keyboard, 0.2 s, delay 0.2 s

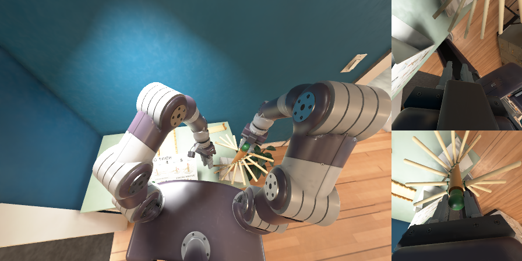R 244 574 297, -12 98 -17, 82 1 -58, 35. L 62 635 235, 22 87 -44, 65 -47 -60, 24. Base. Camera 927, 0 82 57, 100 0 0

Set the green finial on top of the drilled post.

R> x9
